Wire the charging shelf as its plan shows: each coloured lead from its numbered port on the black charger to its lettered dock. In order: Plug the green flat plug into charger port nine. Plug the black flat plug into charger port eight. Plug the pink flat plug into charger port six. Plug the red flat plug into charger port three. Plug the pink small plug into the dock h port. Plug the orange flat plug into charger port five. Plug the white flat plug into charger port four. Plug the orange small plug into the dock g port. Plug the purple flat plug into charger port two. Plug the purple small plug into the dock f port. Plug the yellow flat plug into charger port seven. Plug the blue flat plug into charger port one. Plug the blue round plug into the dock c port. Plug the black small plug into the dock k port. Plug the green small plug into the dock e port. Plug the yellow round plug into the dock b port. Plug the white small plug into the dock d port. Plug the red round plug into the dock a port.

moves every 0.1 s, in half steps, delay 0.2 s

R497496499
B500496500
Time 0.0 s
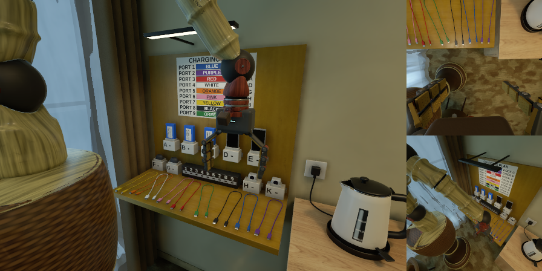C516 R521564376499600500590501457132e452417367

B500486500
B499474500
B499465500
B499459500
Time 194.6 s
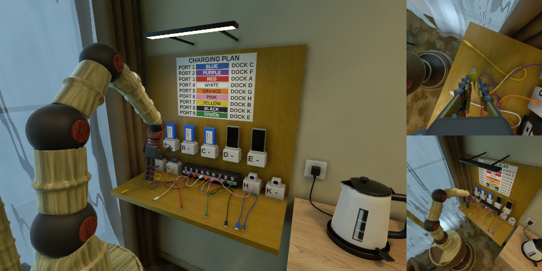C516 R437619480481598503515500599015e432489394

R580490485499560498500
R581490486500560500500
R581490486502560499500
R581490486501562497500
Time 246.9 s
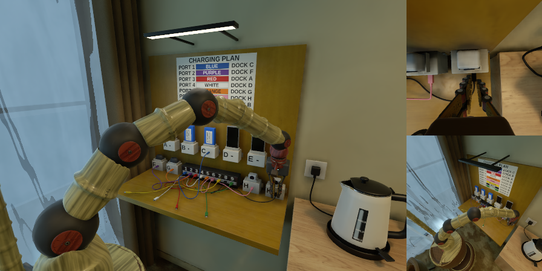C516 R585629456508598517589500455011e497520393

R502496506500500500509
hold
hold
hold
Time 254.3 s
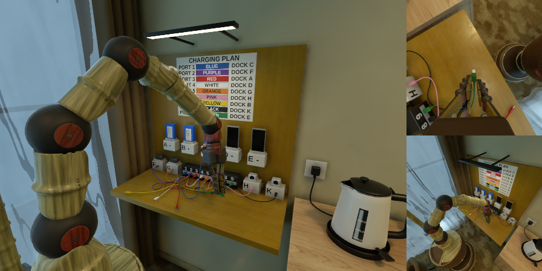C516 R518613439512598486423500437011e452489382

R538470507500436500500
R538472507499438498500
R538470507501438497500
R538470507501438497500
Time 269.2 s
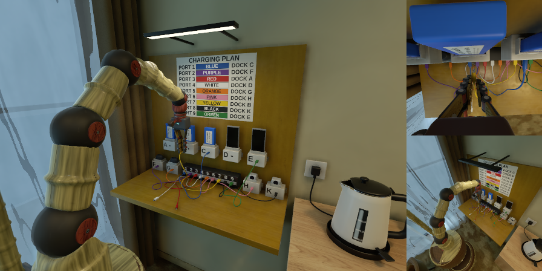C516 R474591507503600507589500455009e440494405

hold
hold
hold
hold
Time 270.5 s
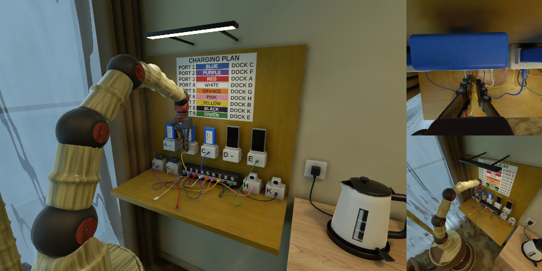C516 R476592509504600505590499456009e441496408

R505496508
R506494510
R509494511
R509494514503500501500
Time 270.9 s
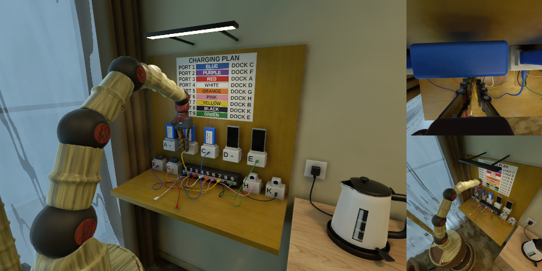C516 R476592510504600504590499456009e442497410

hold
R506494506
R506494506
R506496506
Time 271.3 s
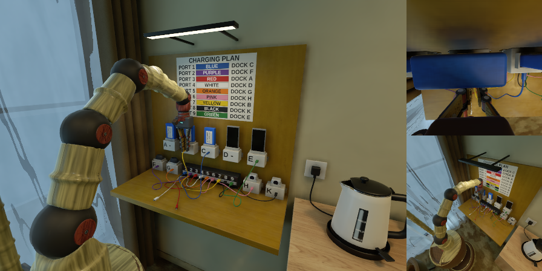C516 R477592511502600504590499456009e443498412

R503496501
R500496496
R498496494
hold
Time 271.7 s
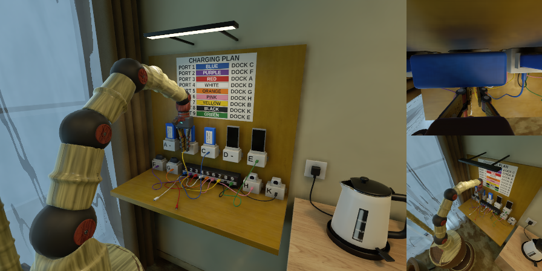C516 R477592511503600504590499456009e443498412

hold
hold
R502496499
R504496502500500500510
R504496502500500500509
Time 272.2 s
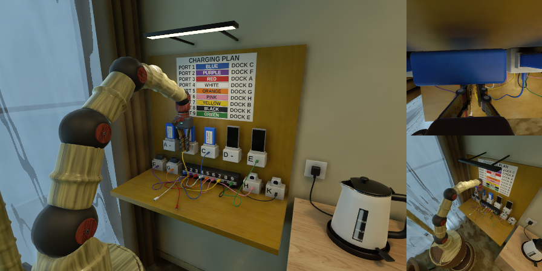C516 R477592511503600505590499456009e442497410

hold
R504496502
hold
hold
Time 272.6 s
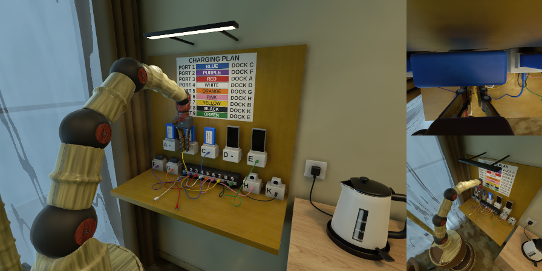C516 R477592511503600504590499456009e443498411

hold
R498496494
R497492492
R496468490
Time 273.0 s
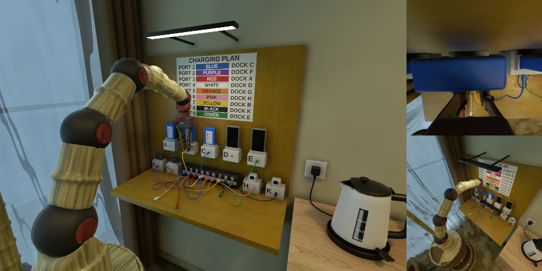C516 R477592512503600505590499456018e443497411

R494442483
R483440459
R470458434500498500507
R460484419500488500500
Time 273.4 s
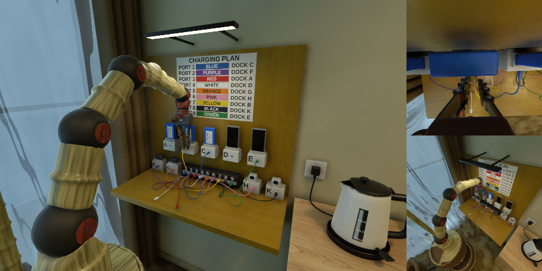C516 R476584509503600505590499456018e440493405

R456504416500474500519
R464516433500456500500
R476520454500444500525
R481526467500440500500
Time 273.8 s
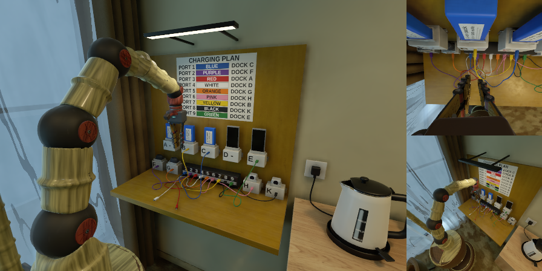C516 R468582495503600506593499465020e436486393

R481526470501440502514
R482522471503438501500
R485520472503438501500
R486522474503440501500
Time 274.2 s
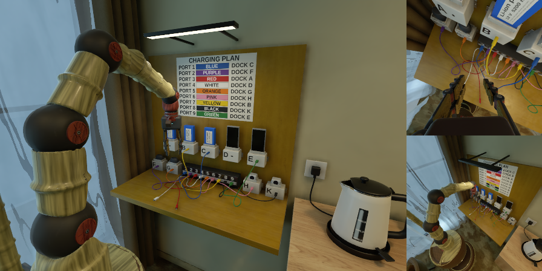C516 R463588487500600508600499507049e433484386

R485524476501440502500
R485524476501440502500
R486522478501440502500
R486522478501440502500
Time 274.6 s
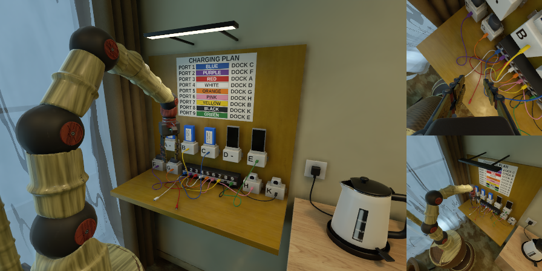C516 R459593481495600509586500551049e433483383

R486524478501438502500
R486526478501438502500
R486524478501440502500
R485522476501440502500
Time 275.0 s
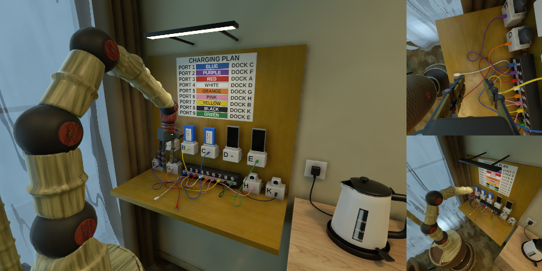C516 R456600477490599506549500587049e433484384

R485522476499440503500
R486524478499438503500
R486524478499438503500
R487524475499440503500
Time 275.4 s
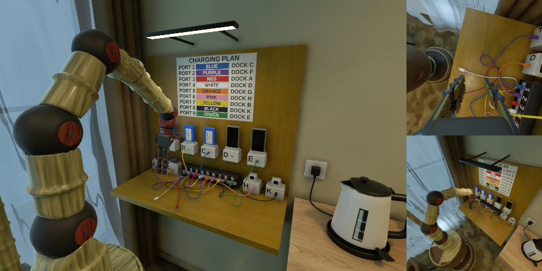C516 R453605473487599501511500599049e433485385

R487524475499440503500
R486524478499440503500
R486522478499440503500
R486522478498440501500
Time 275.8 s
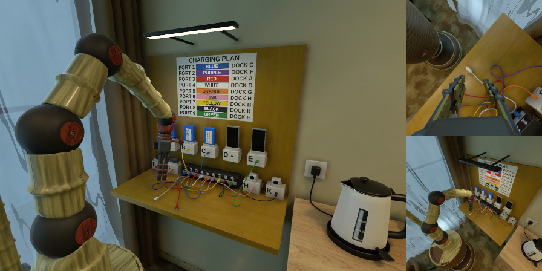C516 R450611468486599494466500594049e433486387

R487526480498442501500
R490534485498450501500
R496542490498462501500
R501542497498478501500
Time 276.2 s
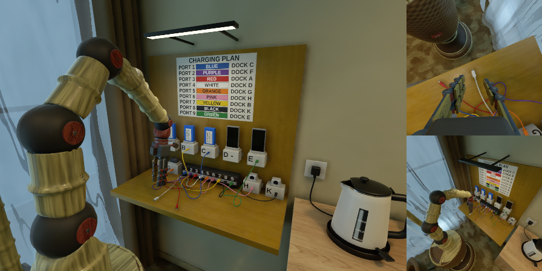C516 R446617464488599487428500569049e433488390

R504534502500492500500
R503518501
hold
R501496497
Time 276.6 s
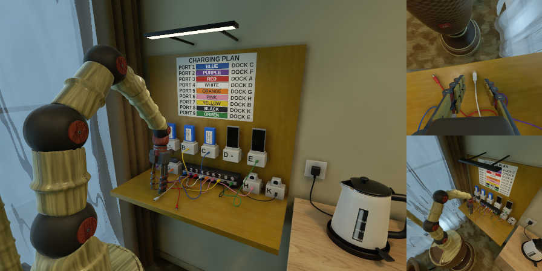C516 R446627464491598484416501554049e433492396

hold
hold
hold
hold
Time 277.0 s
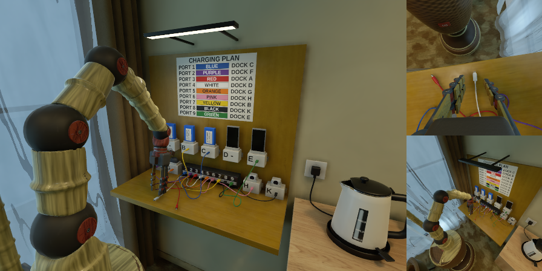C516 R446627464491598484416501555049e433492396

R500496500
hold
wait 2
R503514501501498502473
R502530503501494502500
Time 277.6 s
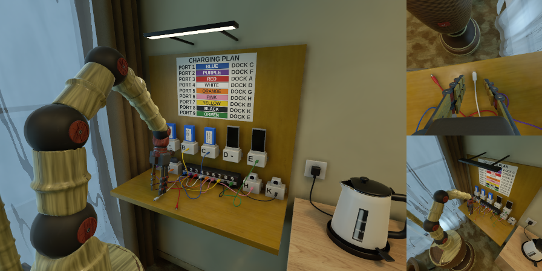C516 R446627464491598484416501555049e433492396

R502534503
R501528502502498499500
R502520499
R500514496
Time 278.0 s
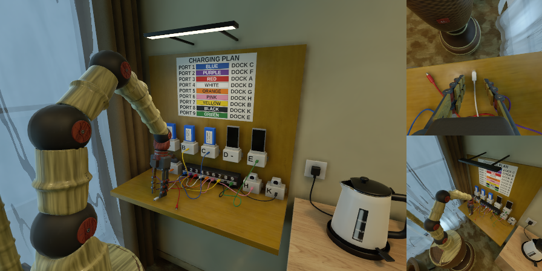C516 R446632465490598484415500552046e434495400

R501508497
R499506498501500502476
R497506499
hold
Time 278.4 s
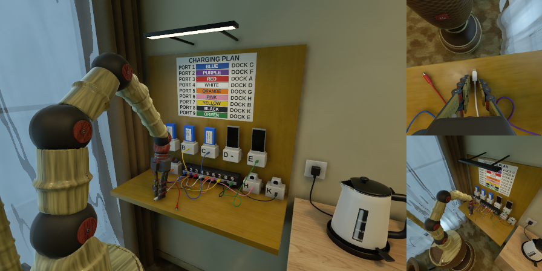C516 R447635465491599485415501552022e434496401

hold
hold
hold
hold
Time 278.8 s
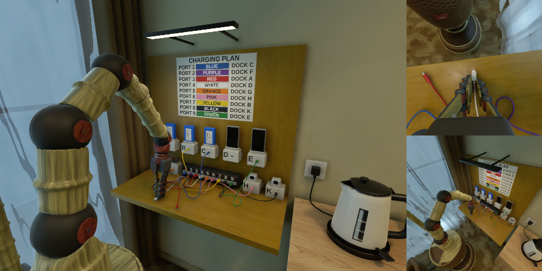C516 R447635465491598485415500552012e434496401

hold
hold
hold
R498476497
R500448496498502501500
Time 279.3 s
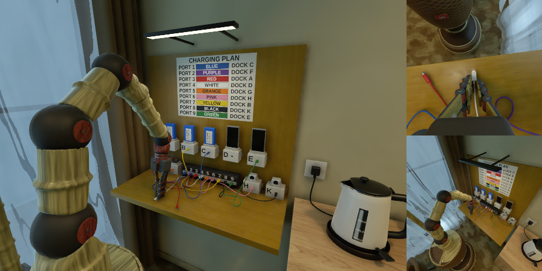C516 R447635466491599485415500552011e434496401

R512424490500514500500
R529424482498530501500
R544438479499544503500
R553458478499554503500
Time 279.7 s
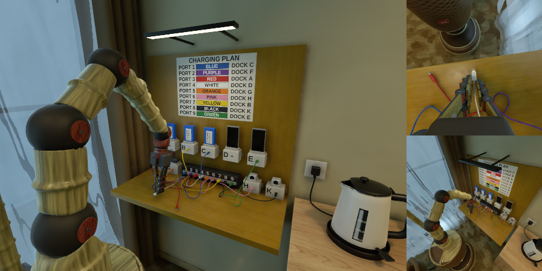C516 R447627465490598486417500556011e434492396

R556468476498560501500
R555468475498560501500
R555468475498560501500
R555468475498560501500
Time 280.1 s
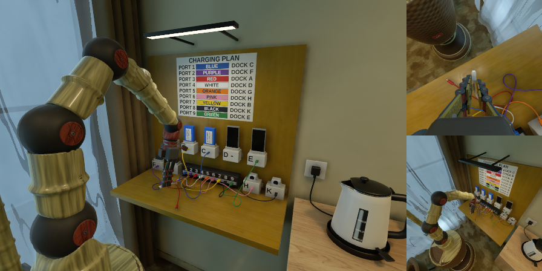C516 R458616461484598490444499583011e437488388

R555468475500560500500
R556466476500558500500
R555468475498558501500
R556468476498560501500
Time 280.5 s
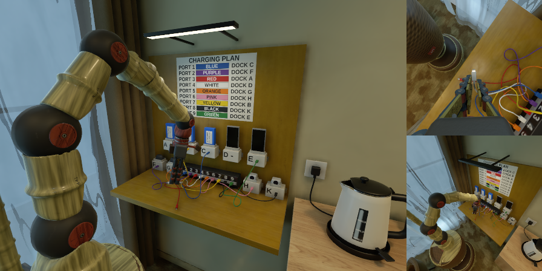C516 R469610456480598498487499599011e440485380

R556470481500560500500
R555472486500560500500
R554474492500560500500
R554476499500560500500
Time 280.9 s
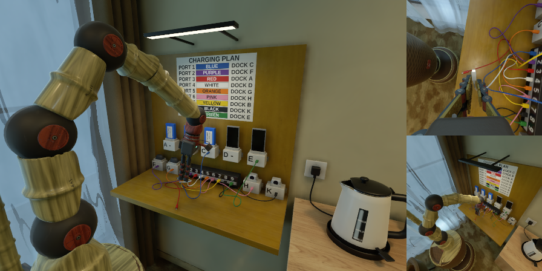C516 R481604451480598507531499595011e441483374

R554478506500558500500
R552480512500558500500
R552482515500560500500
R551482517502560499500
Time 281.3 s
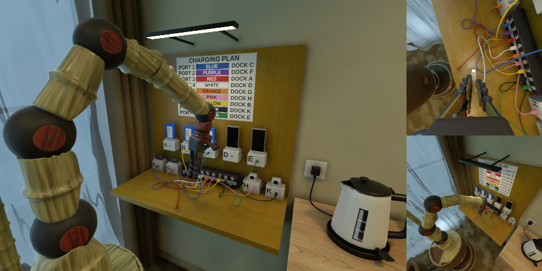C516 R493599451484598515570500572011e443482371

R551482517502560499500
R553480516503560501500
R553482516503560501500
R553484516502560499500
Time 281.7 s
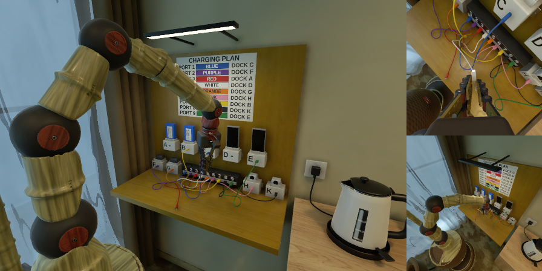C516 R506595456493598521596500529011e446482373

R551482517502560499500
R551482520502558499500
R554484537502550499500
R554490551502540499500
